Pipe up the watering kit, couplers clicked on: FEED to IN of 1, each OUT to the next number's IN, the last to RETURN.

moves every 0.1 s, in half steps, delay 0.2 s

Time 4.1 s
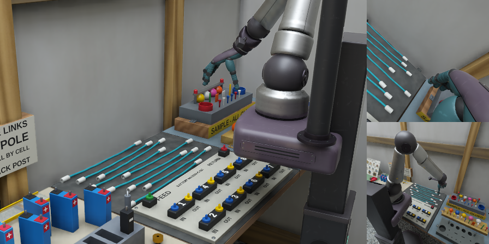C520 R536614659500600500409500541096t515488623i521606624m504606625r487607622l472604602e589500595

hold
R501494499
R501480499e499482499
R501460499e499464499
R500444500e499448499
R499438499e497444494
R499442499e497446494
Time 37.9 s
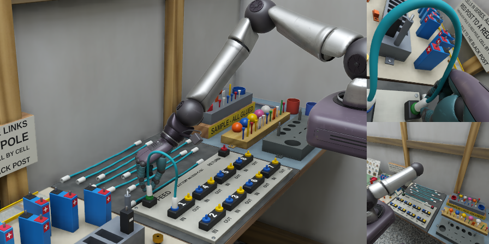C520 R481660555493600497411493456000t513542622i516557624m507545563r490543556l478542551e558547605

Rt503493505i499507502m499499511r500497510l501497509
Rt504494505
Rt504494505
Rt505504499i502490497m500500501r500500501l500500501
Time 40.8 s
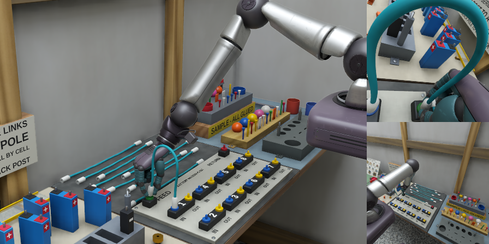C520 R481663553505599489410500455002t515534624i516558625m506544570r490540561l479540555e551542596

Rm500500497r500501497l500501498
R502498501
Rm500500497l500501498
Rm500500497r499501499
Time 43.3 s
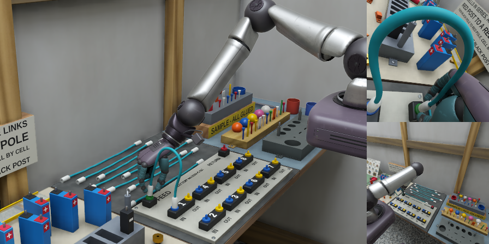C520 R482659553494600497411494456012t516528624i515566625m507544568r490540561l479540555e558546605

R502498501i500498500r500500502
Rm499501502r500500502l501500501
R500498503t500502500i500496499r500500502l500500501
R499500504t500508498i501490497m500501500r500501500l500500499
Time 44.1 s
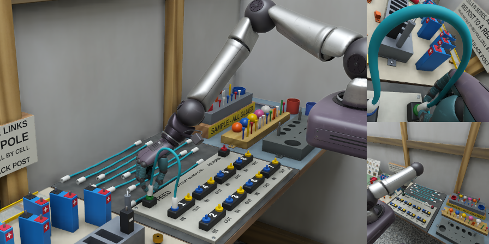C520 R482659553494600497411494456005t516532623i516560624m506543573r490541565l479539559e558546604

Rt501516495m500500497r500500497l501501497
Rt501516495i503485494m500500497r500500497l501500498
R502500501t502525490i504476489m500500497l500500498
Rt503533485i506469484m500500497r500500497l500500498
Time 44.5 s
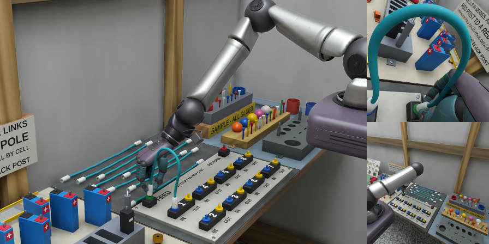C520 R482659553494600497411494456003t516533623i516559624m506544570r490540562l479540556e558546604

R500504500t504533484i505468483m500500497l500500498
R500512500t504533484i504468482m500500497r500501497l500501498
R500522500t505534483i506467482m500500497l500501498
R502528501m500501498
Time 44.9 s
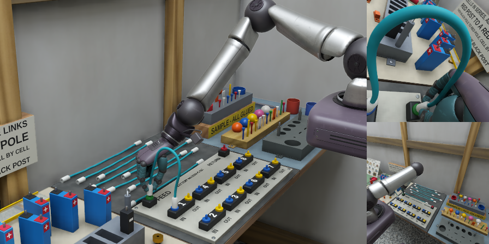C520 R481659553494600497411494456001t515534623i517558624m506544566r490540559l479540553e558546604

R502530501m500501498r499501499l500501499
hold
hold
Rr500502499
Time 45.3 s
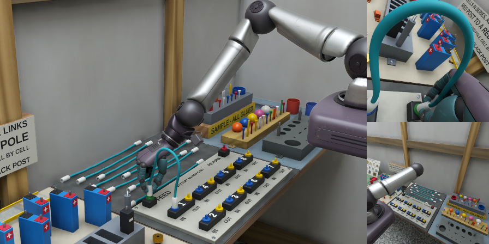C520 R481660553494600497411493456002t515535623i516558624m506545564r490541557l478541551e558547604

hold
hold
R502510504t504527488i505473487
R502502504t503520493i504480492
R502494501t502516495i503484494
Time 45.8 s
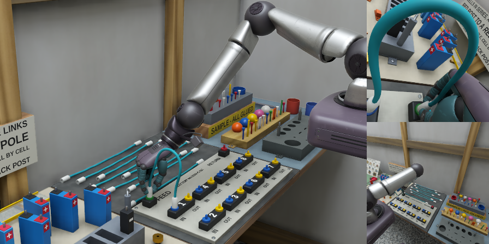C520 R481661553494600497411493455002t515535623i516558624m506545563r490543556l478541551e558548605

R503488500t501512497i500487496
R505488496t499510497i497489496
R504490498t500509498i499490497
Rt501508498i500491497
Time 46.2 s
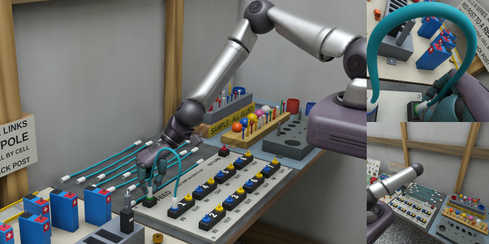C520 R481661553494600497411494456003t516534624i517559625m506545563r490543556l478541551e558547604

Rt501507498i501492498
Ri501493498
Rt501506498m500500501r500500501
Rr500499501l500500501
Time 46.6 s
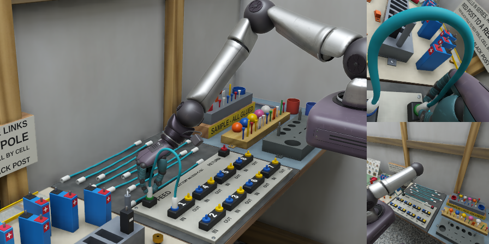C520 R481660553494600497411494456004t515533624i516560626m506545563r490543556l478541551e558547604

R502494501i501493498m500500502r500499501
R502492501t500505499r500499501
Ri501494498l501500501
Rm500500501r500500501
hold
Rt499506498m500500501
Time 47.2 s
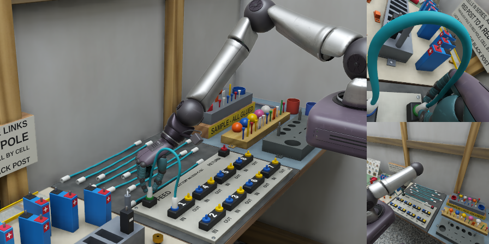C520 R481659553494600497411494456004t515533624i516560626m506545564r490542557l478541552e558546604

hold
R503494502500504503500t499503499i500497499
R500486507500510503500t500500501i500499500e518514519
R494470521505522504500t500498500i500502500e524504521
R488454539509532502500t500496500i500504500m500500499e524486515
R487450560513540502500t500495500i499505500m500500501r500500501l500500501e521472508
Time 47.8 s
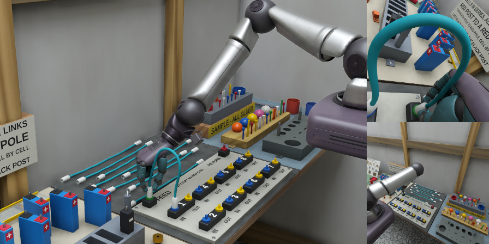C520 R481659553493600498410493458005t515532625i516560626m506545565r490542558l479541553e559547606

R488454583516542499500t500497500i499504500m500500502r500498503l500498503e518464503
R497470600520542497500m500501504r500498504e518466503
R510484610521540496500m500499506r500500502l500500502e516474505
R526500609523538492500r500500502l500500502e514484505
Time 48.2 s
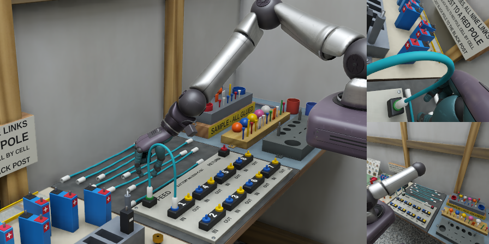C520 R478651565493600507402495480012t515528625i515565626m507544567r490541560l478540555e564542608

R538506609526536492500m500499504r500500502
R548510603527536490500l500500502
R556514599528534489500m500500502r500500502e504488498
R558514596531532488500r500500502l501500502e501494498
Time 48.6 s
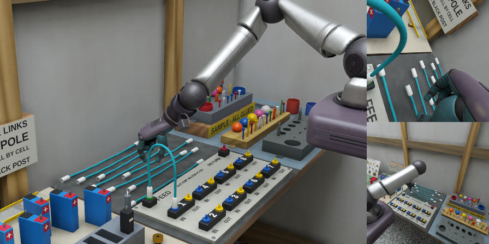C520 R482650582499598519400499500012t515528625i515566626m507543572r490541563l478540557e566540609

R564516595532532487500r500500502e498500499
R566516592534530488500e494504498
R570518590534530488500l500499501e492506497
R574520585534528488500e490514497
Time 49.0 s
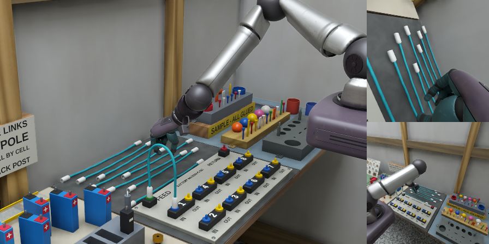C520 R492652600511593535402504520012t515528625i515566626m507543574r490541565l479540559e567538609

R578520583534528488500e487522498
R578526576537526488500e481528496
R577536568537526488500e475548496
R563548550537524488500
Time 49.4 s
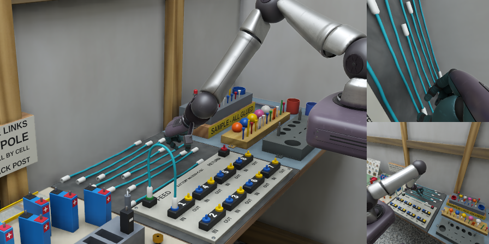C520 R504656616525583550408505538012t515528625i515566626m507543574r490541566l479539560e566540609

R544554531533522490500
R523546512526516492500
R510528503
hold
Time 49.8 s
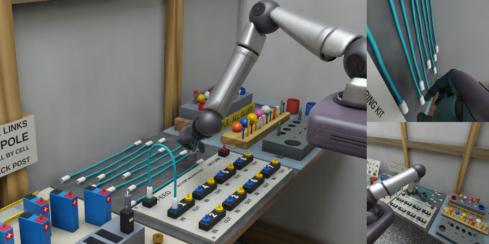C520 R516662626538569561414502552012t515528625i515566626m507543574r490541566l479539560e561549607

hold
hold
hold
hold
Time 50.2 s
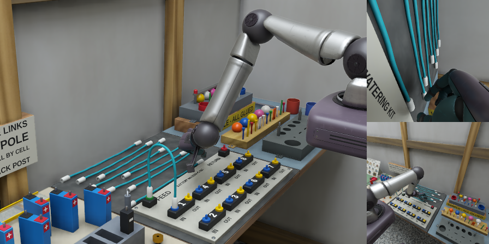C520 R517666627542564564417500555012t515528625i515566626m507543574r490541566l479539560e557554605

hold
R501500498
R501502498
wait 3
R486506499488502509500
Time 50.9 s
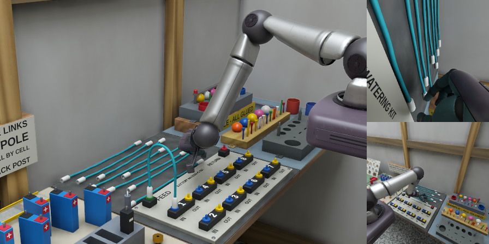C520 R517666627542564564417500555012t515528625i515566626m507543574r490541566l479539560e557555605

R473514500478504516500
R474524501478504516500
R486528499
R496526499
R496520502499500502500
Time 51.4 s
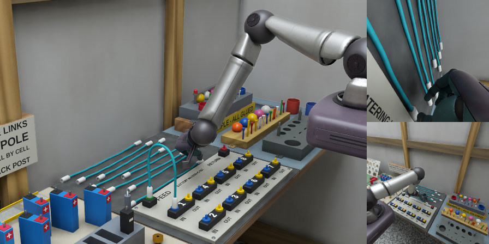C520 R513669626539572557418500557012t515528625i515566626m507543574r490541566l479539560e559555607

R491512508
R484508515
R479508522t505502500e500514500
R478504523t507505500e502512501
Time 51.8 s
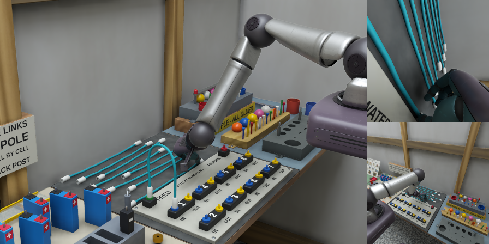C520 R512672626538574555418500557013t511526624i515566626m507543574r490541566l479539560e559558607

R484490515t508506499
R496474509503500500500t509506499
R518466506513500492500t508506499
R536466505524500485500t503503500
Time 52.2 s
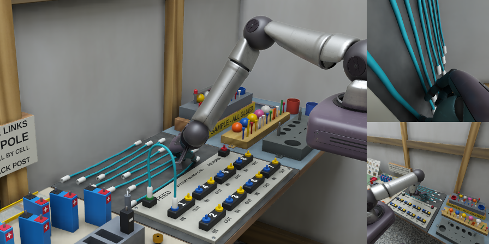C520 R508672629539574555418500557015t511524625i515566626m507543574r490541566l479539560e558559607

R534476501521500486500t498499501
Rt497498501
R507494500t497498500
hold
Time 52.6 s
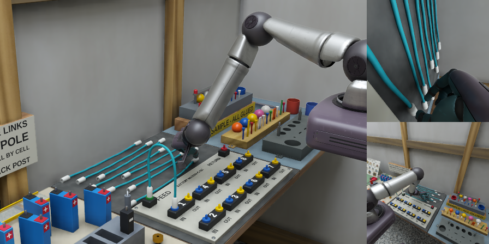C520 R512667631543566562418500557010t518530624i515566626m507543574r490541566l479539560e557556605

hold
hold
hold
hold
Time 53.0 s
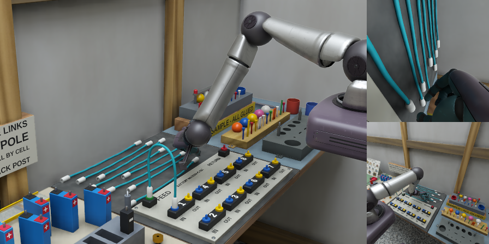C520 R513666631544564563418500557012t516528624i515566626m507543574r490541566l479539560e556556604

hold
hold
hold
hold
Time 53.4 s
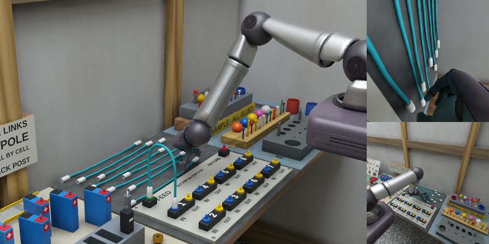C520 R513666631544564563418500557012t515528624i515566626m507543574r490541566l479539560e556556604

hold
hold
R507510500502488501500
R511522498502476501500
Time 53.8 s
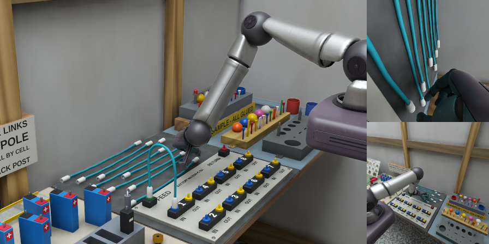C520 R513666631544564563418500557012t515528624i515566626m507543574r490541566l479539560e556556604

R513532500500478500500
R508534499
R503530500500496500500
R501524498
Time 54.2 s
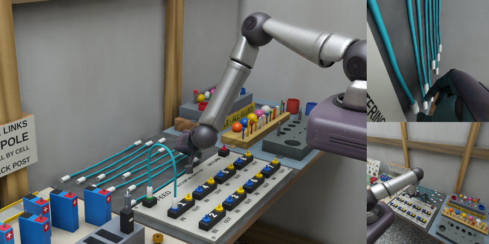C520 R514669631537564567413500549012t515528624i515566626m507543574r490541566l479539560e557556605

R501512498
hold
hold
hold
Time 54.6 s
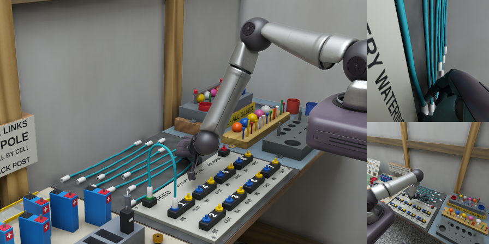C520 R514674631536564568412500547012t515528624i515566626m507543574r490541566l479539560e556560604

hold
Rt500505500i500495500
hold
Ri501494500
Rt500504500i501493499
Rt500504500i501493499
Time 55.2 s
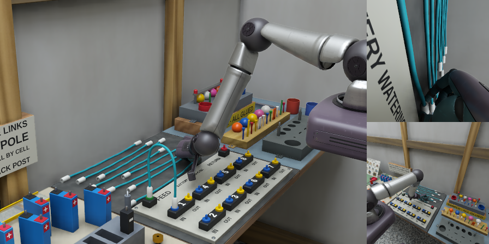C520 R514674631536564568412500547006t515532624i515563626m507543574r490541566l479539560e556560604

Rt501500500i500496499
Rt501505498i501492497m500500499r500500499l500500499
Rt501511496i502487495m500500497r500500497l501500497
Rt502515495i503485495
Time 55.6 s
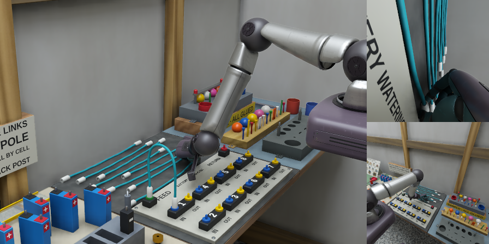C520 R514674631536564568412499547004t515533625i515561626m507543574r490541566l479539560e556560604

Rm500500497r500500497l501501497
R502494501496502502500m500500497r500500497l501501497
R502484501491506506500t501513496i502486495m500500497
R497460500486510509500m500500497r500500497l500500498e527464520
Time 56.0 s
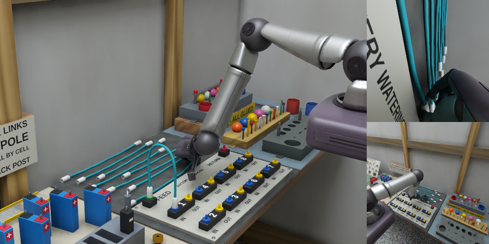C520 R514674631536564568412499547003t515534624i516559625m507543571r490540563l479539557e556560604

R490430497484512511500t501509498i501490497m500500497l500500498
R479404494482512511500t501505498i500494498m500500497r500501497l500500498
R467386488480512513500m500500497l500501499
R456378482480512513500t501506498m500501498r499501499e534406498
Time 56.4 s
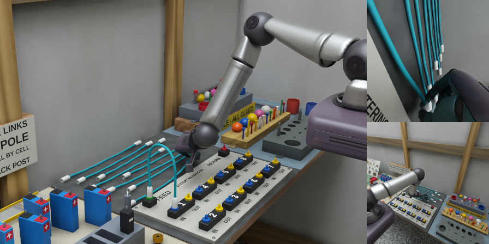C520 R513667630536571561415499552003t515533624i516559626m507544567r491540559l479540553e561551607

R447376478482510514500r499501500e530416493
R442380474482510514500e527426490
R438382473482510514500e522434487
R436386472482510514500
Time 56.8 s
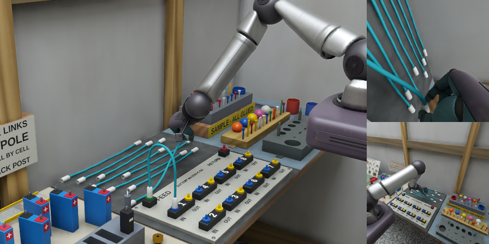C520 R506649628535579551418499557004t515533624i516559625m507545564r490542558l479541553e565539607

R432388471481508516500
R428390469481508516500
R428392466481508516500
R425396464481508516500e499476484
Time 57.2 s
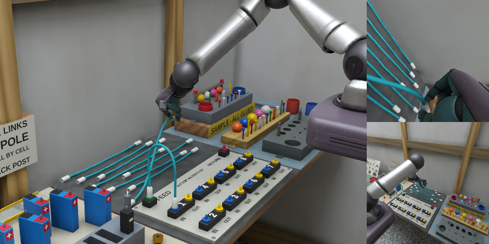C520 R494630622530586540422498562004t515533624i516559625m507545564r490542558l479541553e569528604

R422400461482506517500e494486485
R422410451482504517500
R425424436482504517500
R452456421481504518500
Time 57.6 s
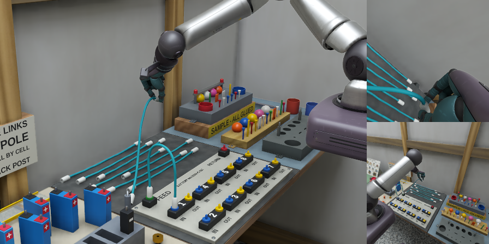C520 R481612616523593529425499566004t515533624i516559625m507545564r490542558l479541553e569522601

R496500409481504518500
R541538408481502518500
R574558415482502517500e534490521
R589564422481500518500
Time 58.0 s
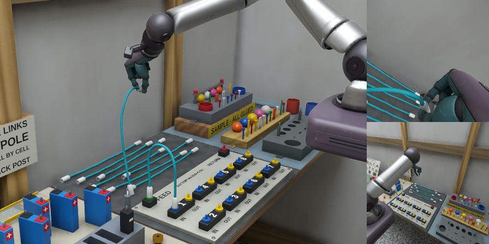C520 R471603603514597518426498568004t515533624i516559625m507545564r490542558l479541553e566521598

R595564426480500517500
R597564428480500517500
R597564428481498516500e536512529
R597564428481498516500e531526536
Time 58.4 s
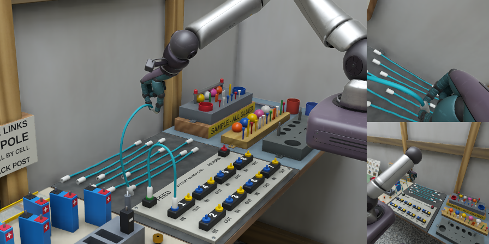C520 R483614588503600507427497568004t515533624i516559625m507545564r490542558l479541553e573519602

R597564428481496516500e527540540
R594562428481496516500e522550541
R592564427481496516500e518566546
R589564422481496516500e509582544
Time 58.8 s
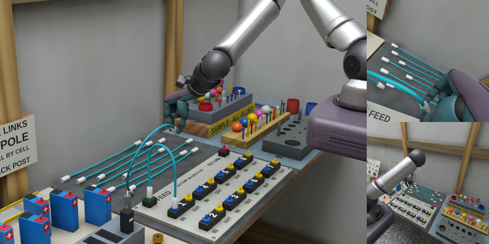C520 R499625575494600496426498567004t515533624i516559625m507545564r490542558l479541553e579522607

R585564416481494516500e504598545
R577564410479494514500
R565564404479492514500
R546562395479492514500
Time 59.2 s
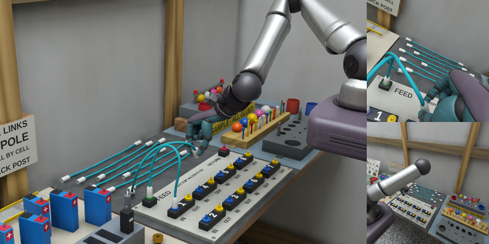C520 R514637562485598485425498566004t515533624i516559625m507545564r490542558l479541553e581535615

R527562388481490516500e447640490
R509556392481490516500
R495550404482490514500
R488538423480490513500
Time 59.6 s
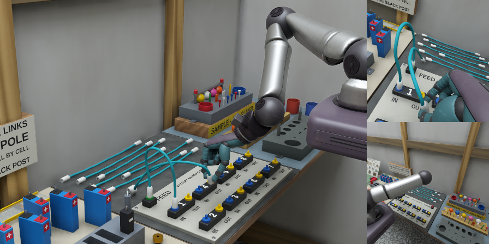C520 R523649541476593471421499561004t515533624i516559625m507545564r490542558l479541553e572563616

R488530443480490513500
R491518466484490511500e512542501
R498508483
R501502496496498502500
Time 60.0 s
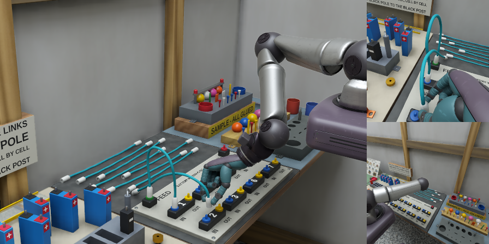C520 R521655529472587460418500557004t515533624i516559625m507545564r490542558l479541553e569573614

hold
hold
hold
hold
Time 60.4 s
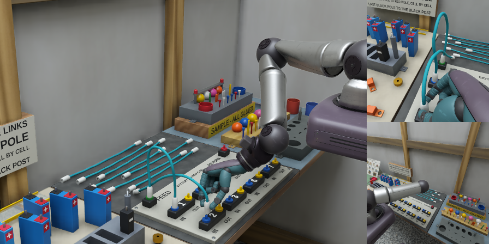C520 R520656526471585456417500555004t515533624i516559625m507545564r490542558l479541553e570576614

hold
hold
hold
hold
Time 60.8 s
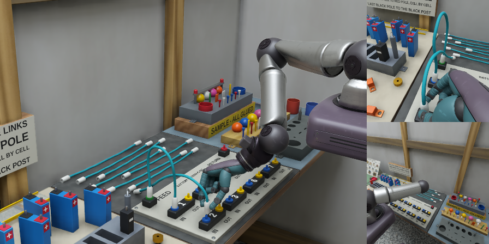C520 R520656526471585456417500555004t515533624i516559625m507545564r490542558l479541553e571576614

hold
hold
hold
hold
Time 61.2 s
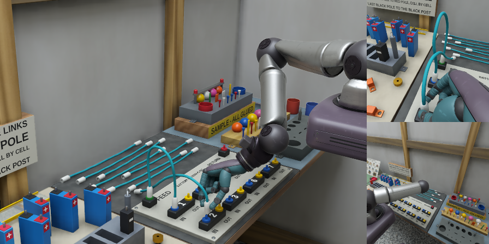C520 R520656526471585456417500555004t515533624i516559625m507545564r490542558l479541553e571576614

hold
hold
hold
hold
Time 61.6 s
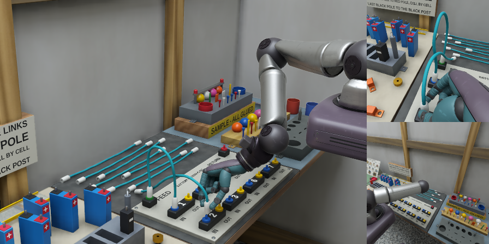C520 R520656527471585456417500555004t515533624i516559625m507545564r490542558l479541553e571576614

hold
hold
R500504497
R496510495
